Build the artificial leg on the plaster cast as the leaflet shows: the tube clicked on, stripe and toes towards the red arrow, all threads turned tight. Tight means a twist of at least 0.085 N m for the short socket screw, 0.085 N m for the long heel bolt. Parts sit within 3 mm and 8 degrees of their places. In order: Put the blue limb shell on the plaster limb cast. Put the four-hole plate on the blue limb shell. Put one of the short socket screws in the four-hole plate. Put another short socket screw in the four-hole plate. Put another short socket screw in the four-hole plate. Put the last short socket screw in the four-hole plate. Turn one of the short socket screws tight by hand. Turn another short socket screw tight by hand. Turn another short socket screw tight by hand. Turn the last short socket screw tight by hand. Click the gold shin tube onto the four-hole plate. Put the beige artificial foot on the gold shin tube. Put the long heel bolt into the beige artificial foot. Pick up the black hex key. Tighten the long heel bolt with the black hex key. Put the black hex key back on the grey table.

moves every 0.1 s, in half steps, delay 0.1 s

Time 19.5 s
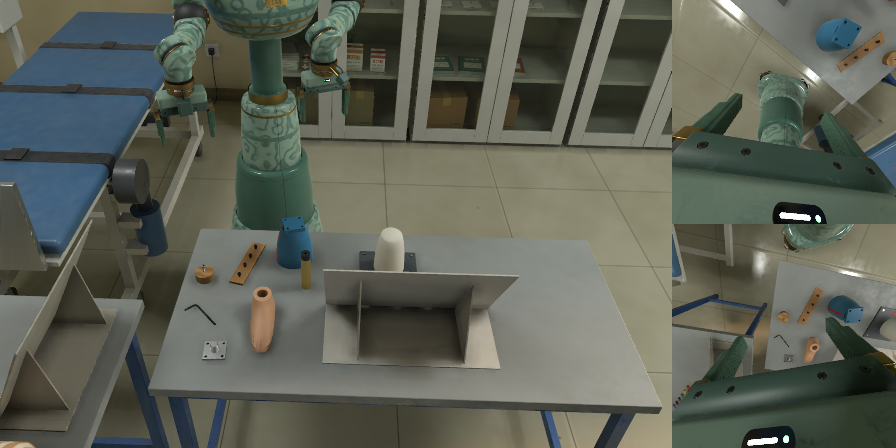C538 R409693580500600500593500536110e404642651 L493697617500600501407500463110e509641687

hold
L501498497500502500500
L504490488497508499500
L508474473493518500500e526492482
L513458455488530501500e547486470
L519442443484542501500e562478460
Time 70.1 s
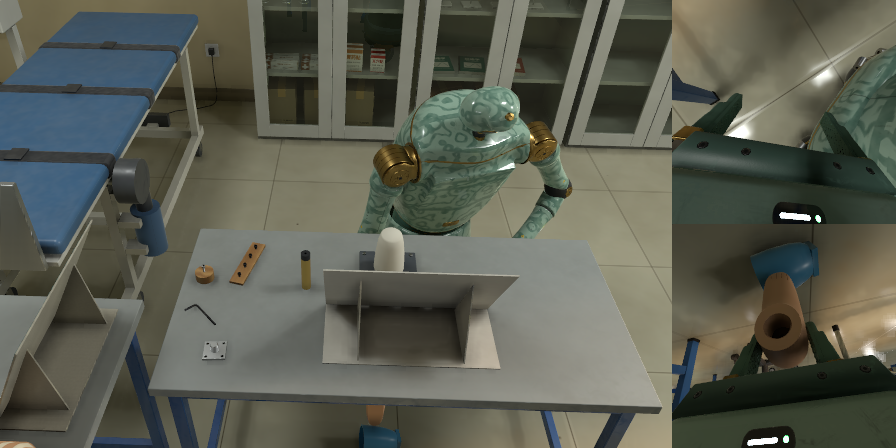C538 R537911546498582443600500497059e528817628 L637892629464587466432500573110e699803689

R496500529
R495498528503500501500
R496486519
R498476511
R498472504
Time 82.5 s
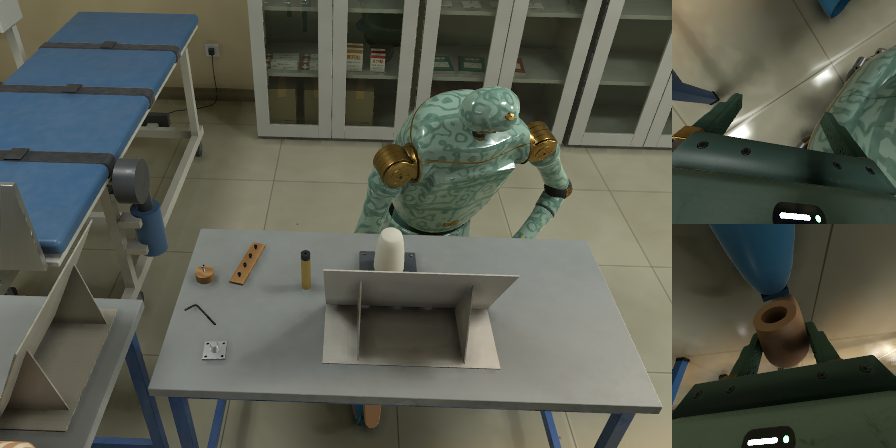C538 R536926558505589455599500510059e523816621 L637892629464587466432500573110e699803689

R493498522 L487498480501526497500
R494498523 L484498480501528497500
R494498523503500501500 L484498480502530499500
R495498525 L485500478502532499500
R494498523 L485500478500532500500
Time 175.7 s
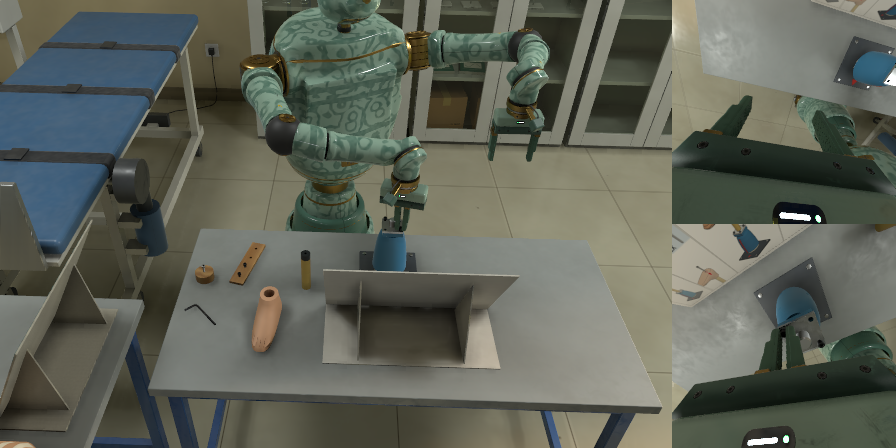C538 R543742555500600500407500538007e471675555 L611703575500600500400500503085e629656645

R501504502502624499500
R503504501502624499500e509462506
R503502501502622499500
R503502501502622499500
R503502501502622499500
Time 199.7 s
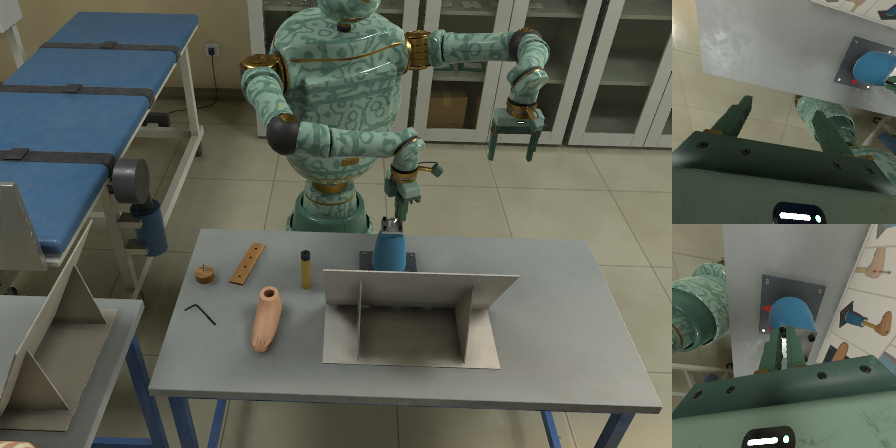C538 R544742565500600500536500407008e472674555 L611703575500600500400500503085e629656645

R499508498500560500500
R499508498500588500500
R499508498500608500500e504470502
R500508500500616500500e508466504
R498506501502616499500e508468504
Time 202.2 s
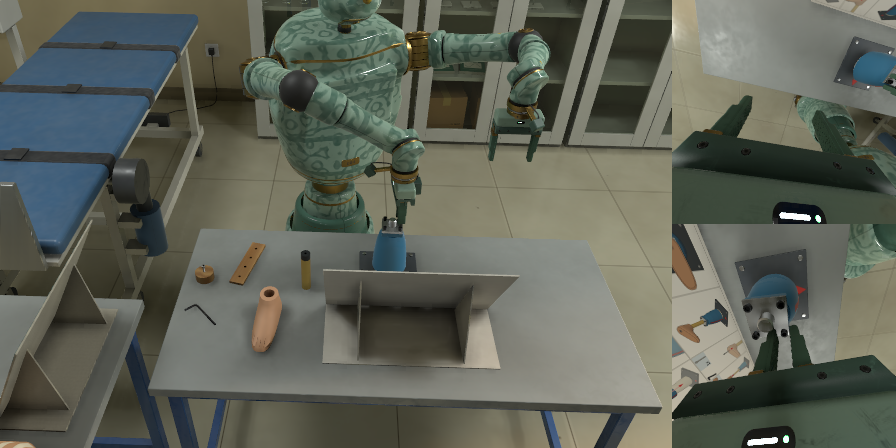C538 R543743564500600500494500600017e480650562 L611703575500600500400500503085e629656645

R498478504500496500500
R497464502500482500500
R494456502500464500500
R491460501500438500500
R489472502498416501500e474510486
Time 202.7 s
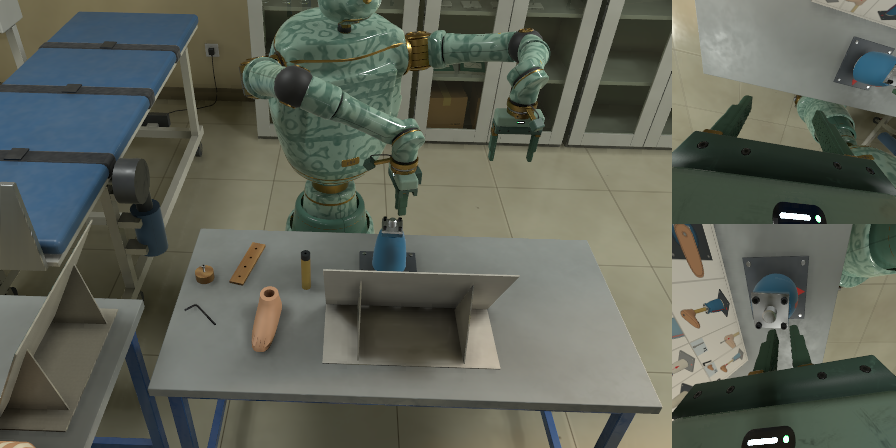C538 R542735565500600500476500597017e477647562 L611703575500600500400500503085e629656645

R488484501498404501500e475518485
R487492502498400501500e477526484
R485498503498398501500e476532482
R485500503498398501500e477532484
R484504501498398501500e480536485
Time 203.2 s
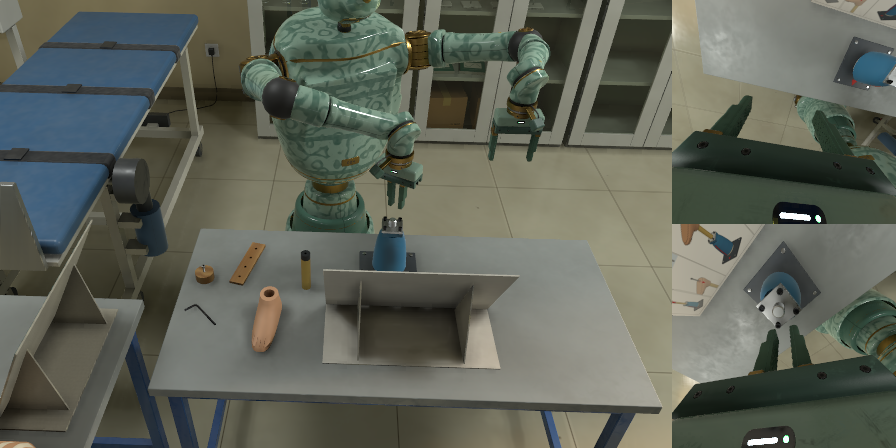C538 R539732565500600500410500543017e471652558 L611703575500600500400500503085e629656645

R486504500498396501500e481538486
R484506501498396501500e479538487
R484510501498398501500e480538489
R484512501500402500500e482538491
R486512500500410500500
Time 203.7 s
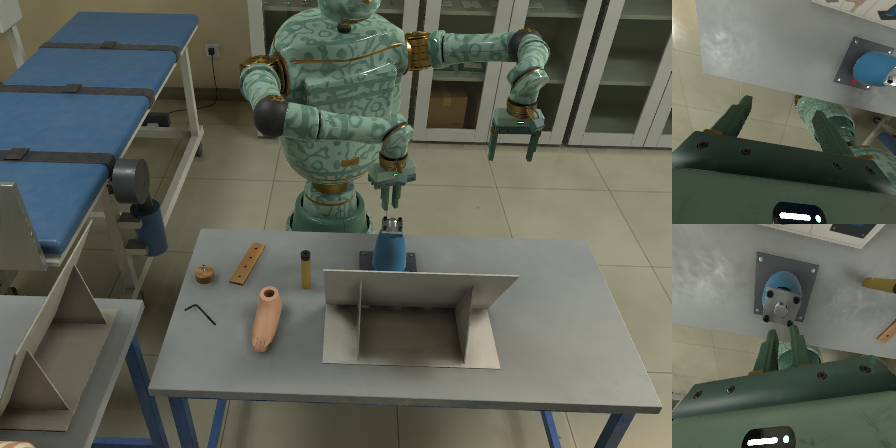C538 R536734565500600500411500454017e465662555 L611703575500600500400500503085e629656645

R488510501498430501500
R491506501498454501500
R496502501500478500500
hold
hold
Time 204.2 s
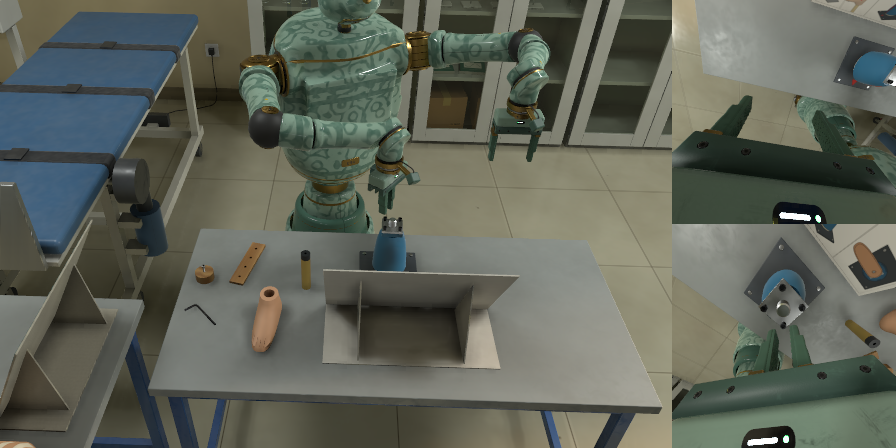C538 R534736565500600501441500419017e462669553 L611703575500600500400500503085e629656645

R501514502500500500500
R501526502
R501532502
R500528500
R500518500
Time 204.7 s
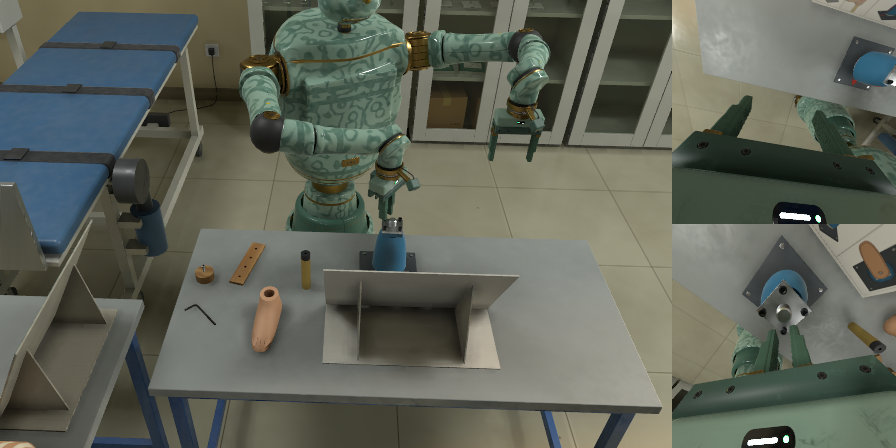C538 R534741565500600501441500419017e463672553 L611703575500600500400500503085e629656645

R500506500499500498483
hold
hold
hold
R498498501500506500500
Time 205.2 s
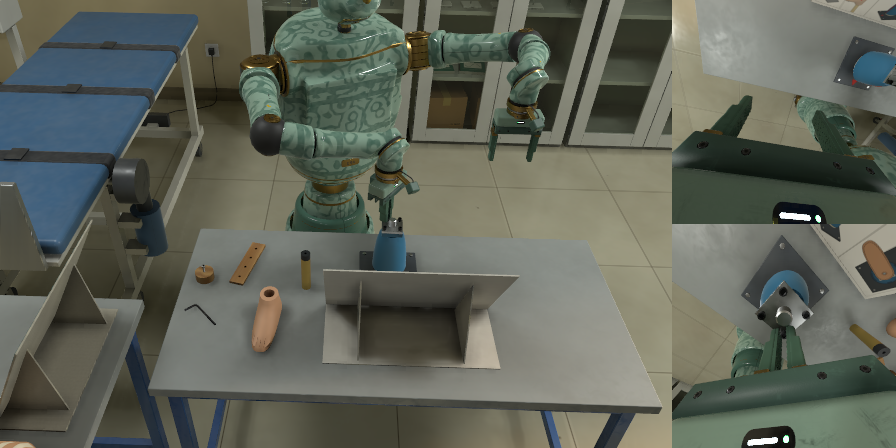C538 R534742565500600500441501419008e463674553 L611703575500600500400500503085e629656645

R498498501500532500500
R501498502500562500500
R501498502500592500500
R501498502502610499500
R500498500502618499500e508460504
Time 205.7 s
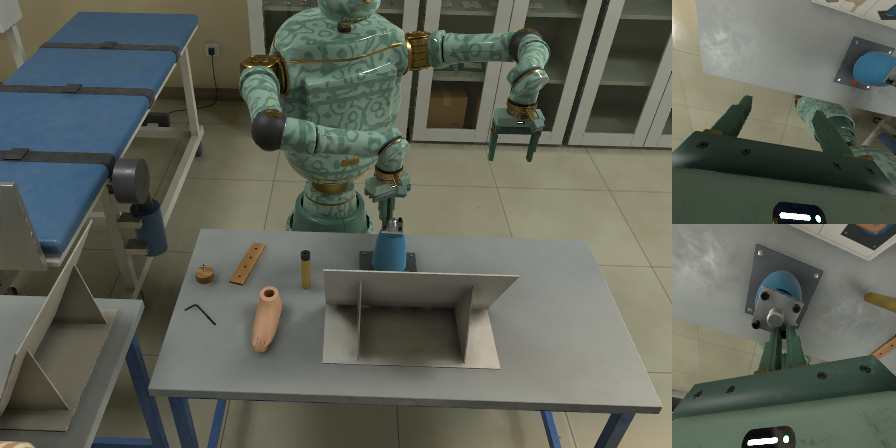C538 R534743565500600500409500458008e464670553 L611703575500600500400500503085e629656645

R501498502502620499500
R501498502502620499500
R503498501502620499500
R503498501502620499500
R503498501501622497500
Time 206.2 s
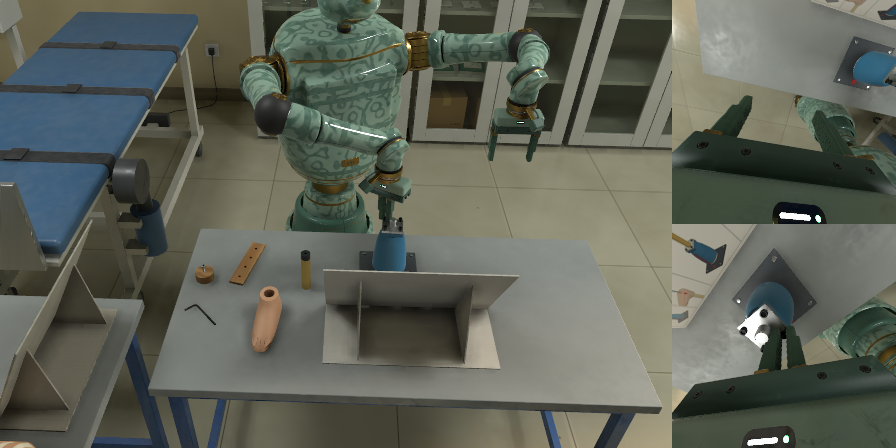C538 R534743565500600500420500560008e466661555 L611703575500600500400500503085e629656645

R503498501501622497500e517456515
R504496499502620499500
R504496499502620499500
R506496498501620497500
R506496498501620497500e512472514
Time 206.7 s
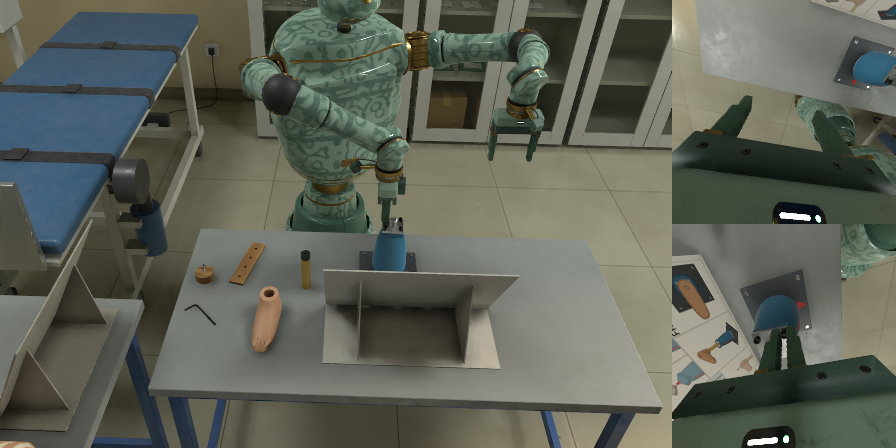C538 R533743565499600500517500599008e471651559 L611703575500600500400500503085e629656645

R506496498501620497500e510488508
R506498498502620496500e503490505
R506498498501618494500e501496502
R504498499501604497500e496502498
R504498499501584497510e500500500
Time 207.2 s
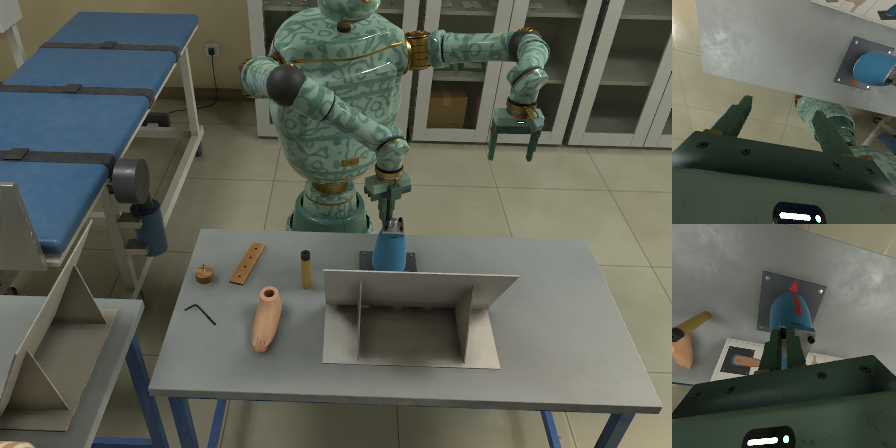C538 R533743565499600500595501532008e473646561 L611702575500600500400500503085e629656645

R504498499501548497508
hold
R499498503
R499496503
R499482503500488500500
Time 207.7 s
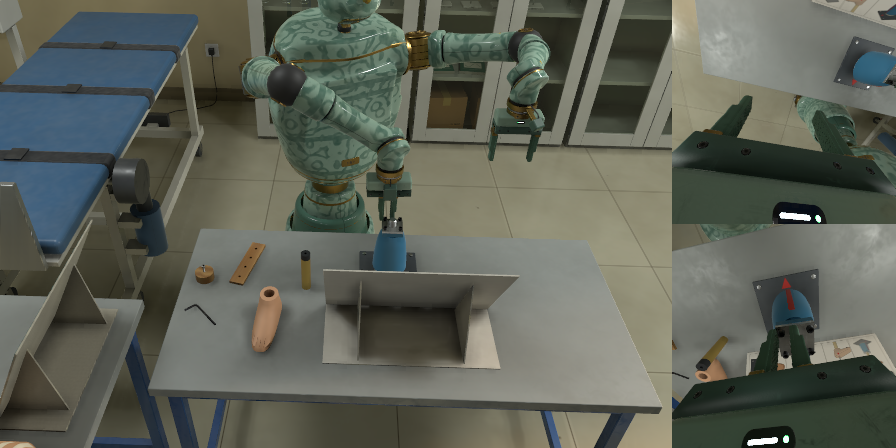C538 R534743565500600500600500504016e473646561 L611703575500600500400500503085e629656645

R499466503500472500500
R498466501500438500500
R498476501498406501500
R497490499498390501500
R500496500498388501500
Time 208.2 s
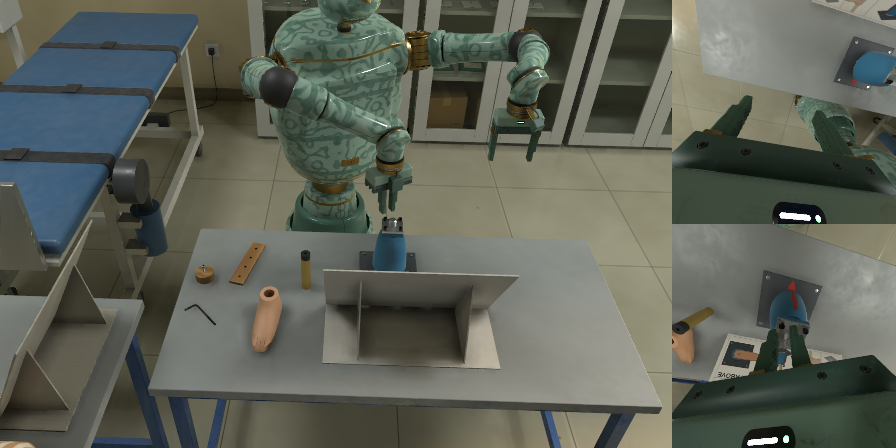C538 R534736565500600500585500553016e469647560 L611703575500600500400500503085e629656645

R498500501498388501500
R498500501498388501500
R498500501498386501500
R500500500498386501500
R500500500498388501500
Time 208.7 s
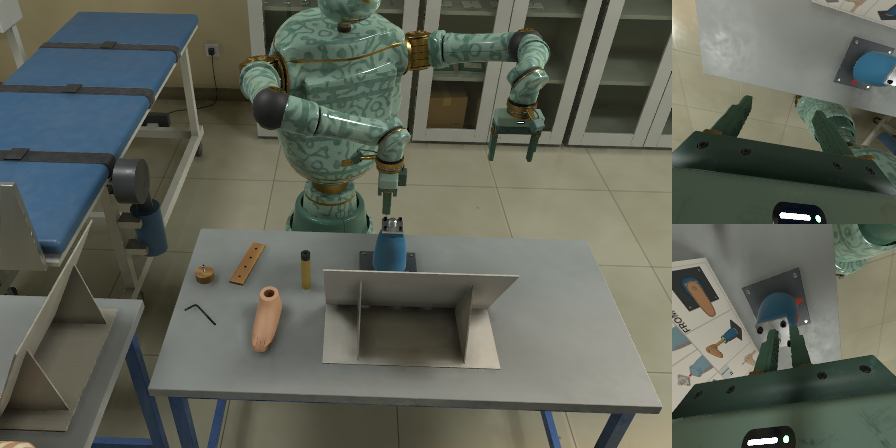C538 R534736565500600500499500600016e465657555 L611703575500600500400500503085e629656645

R498500501497388499500
R498500501497386499500
R498500501498386501500
R498500501498388501500
R498502501498388501500
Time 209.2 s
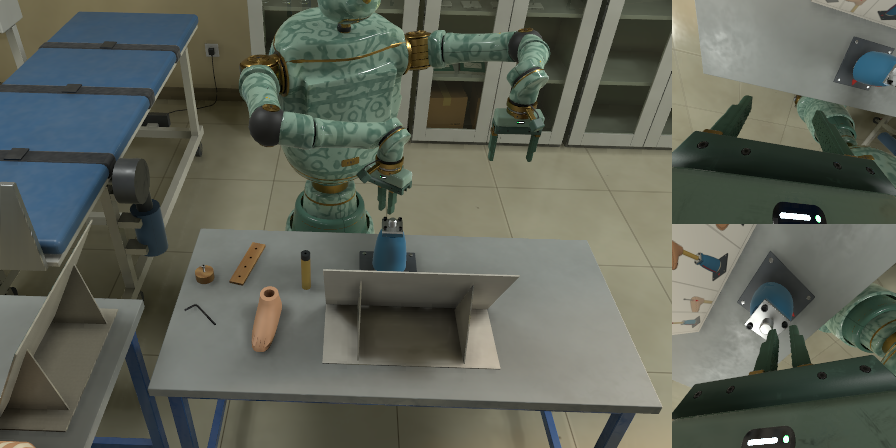C538 R534736565500600500414500552016e463667554 L611703575500600500400500503085e629656645

R498502501498388501500
R498500501498388501500
R498500501500386500500
R498500501500388500500
R498500501500404500500
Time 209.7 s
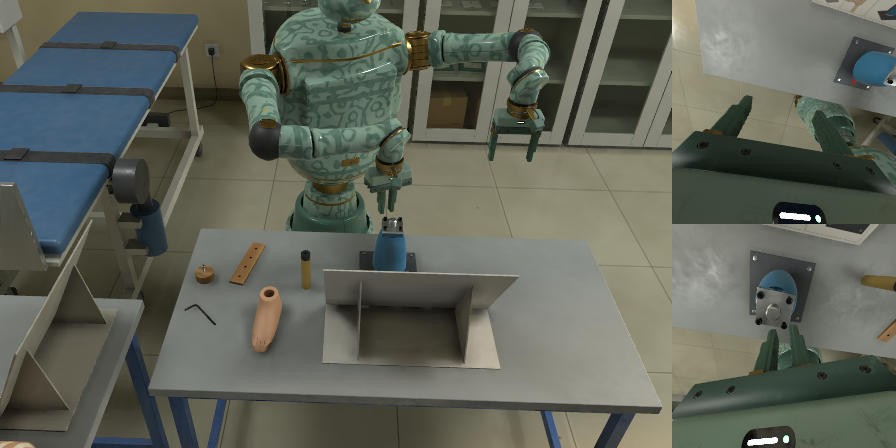C538 R534736565500600501411500454016e462677553 L611703575500600500400500503085e629656645

R500500500497422499500
R501500502499454498500
R499498503500484500500
hold
hold
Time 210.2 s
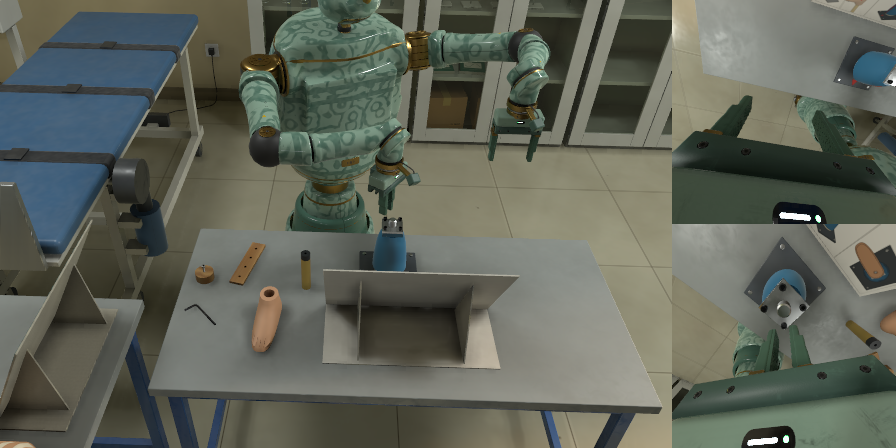C538 R534736565500600501441500419016e462682553 L611703575500600500400500503085e629656645

R500512500
R500524500
R501532502
R501528502
R501518502
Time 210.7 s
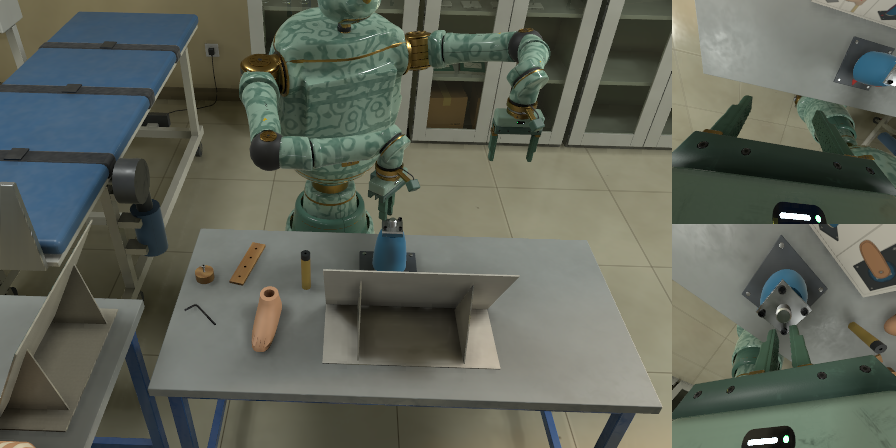C538 R534741565500600501441500419016e462684554 L611703575500600500400500503085e629656645

R500504500500500500483
hold
R498498501
hold
R498498501499504498500
R500498500500532500500
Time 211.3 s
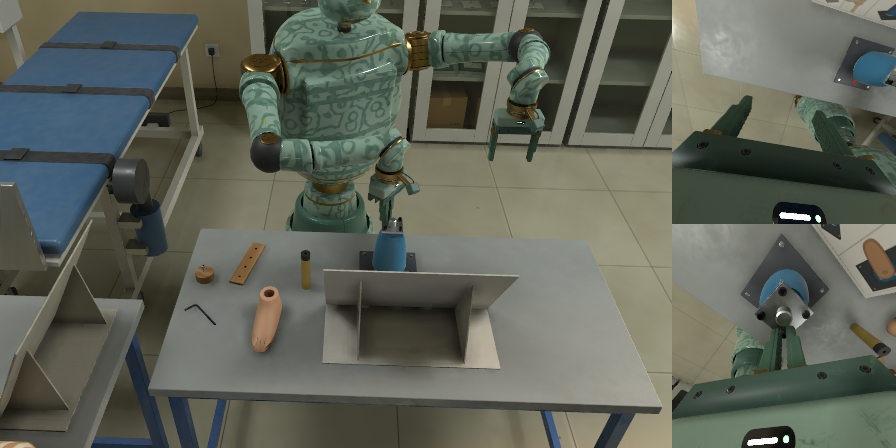C538 R534743565500600501441501419008e462686554 L611703575500600500400500503085e629656645

R500498500500564500500
R500498500500592500500
R500498500500610500500
R501498502500618500500
R501498502500620500500
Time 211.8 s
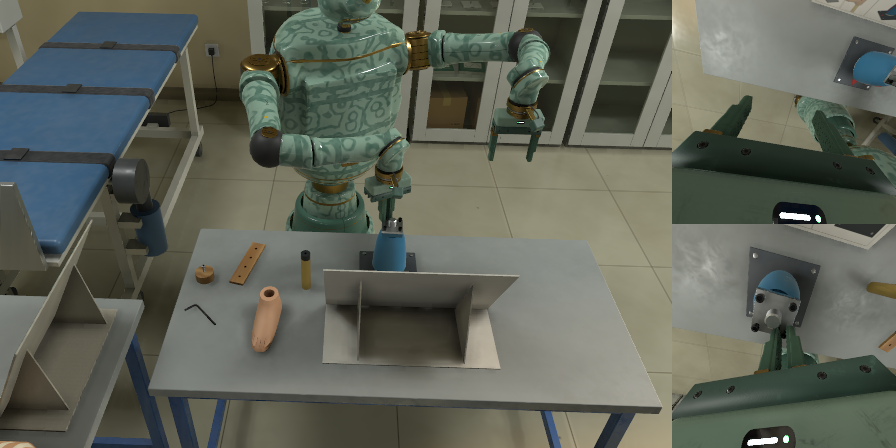C538 R534743565500600500405500468008e462681553 L611703575500600500400500503085e629656645

R501498502502620499500
R500498500501620497500
R502498499501620497500
R502498499502620499500
R503498501502622499500
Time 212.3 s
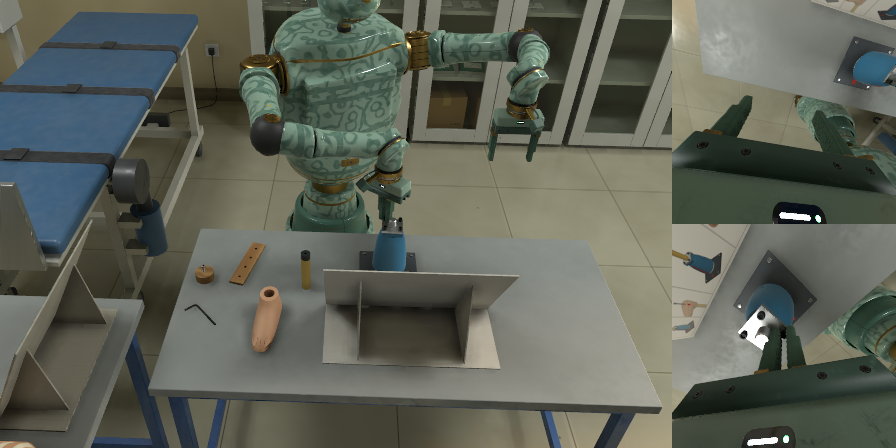C538 R534743565500600500427500569008e463673553 L611703575500600500400500503085e629656645

R503498501502622499500
R503498501502620499500e512456507
R503498501502620499500
R504496499499620498500
R504496499501620497500
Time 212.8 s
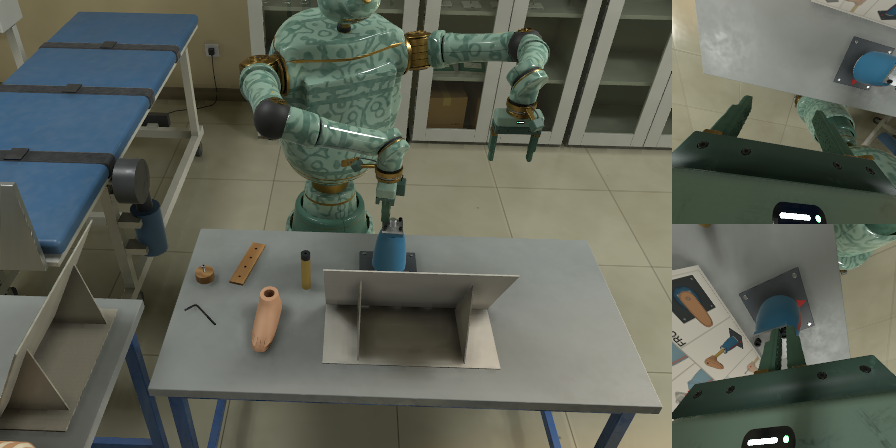C538 R534743565500600500528500596008e466663555 L611703575500600500400500503085e629656645

R504496499501620497500
R504496499501618497500
R504496499501604497500
R504496499501582497510
R504496499501548497508
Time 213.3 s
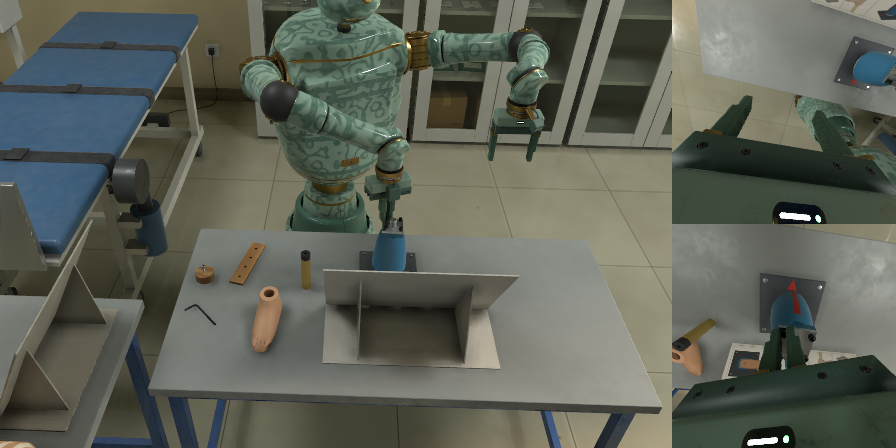C538 R534743565499600499597501525008e470653558 L611703575500600500400500503085e629656645

hold
hold
R498496501
R499482503500488500500
R499466503500472500500
